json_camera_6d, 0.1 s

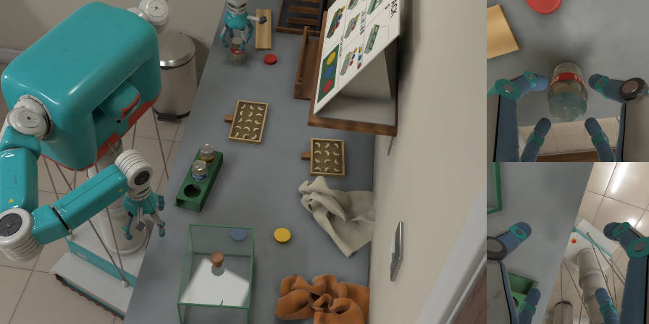R -251 152 1588, 0 64 77, -78 -48 40, 100, tips 0 -57 123, 56 0 123, 0 56 123, -57 0 123. L -22 -409 2093, -1 65 76, 47 68 -57, 62, tips 0 38 123, 37 0 123, 0 -37 123, -37 0 123. Base. Camera 1419, 0 -64 -76
{"right": {"position": [-0.251, 0.152, 1.588], "rotation": [-0.621, 0.603, -0.502, -0.784, -0.476, 0.399], "gripper": 0.100, "thumb": [0.000, -0.057, 0.123], "index": [0.056, 0.000, 0.123], "middle": [0.000, 0.056, 0.123], "ring": [-0.057, 0.000, 0.123]}, "left": {"position": [-0.022, -0.409, 2.093], "rotation": [0.885, -0.346, 0.313, 0.466, 0.677, -0.570], "gripper": 0.062, "thumb": [0.000, 0.038, 0.123], "index": [0.037, 0.000, 0.123], "middle": [0.000, -0.037, 0.123], "ring": [-0.037, 0.000, 0.123]}, "base": [0.000, 0.000, 0.000]}

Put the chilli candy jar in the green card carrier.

{"right": {"position": [-0.251, 0.152, 1.588], "rotation": [-0.621, 0.603, -0.502, -0.784, -0.476, 0.398], "gripper": 0.099, "thumb": [0.000, -0.056, 0.123], "index": [0.057, 0.000, 0.123], "middle": [0.000, 0.056, 0.123], "ring": [-0.056, 0.000, 0.123]}, "left": {"position": [-0.022, -0.408, 2.094], "rotation": [0.884, -0.348, 0.312, 0.467, 0.676, -0.570], "gripper": 0.049, "thumb": [0.000, 0.031, 0.122], "index": [0.026, 0.000, 0.121], "middle": [0.000, -0.026, 0.121], "ring": [-0.025, 0.000, 0.121]}, "base": [0.000, 0.000, 0.000]}
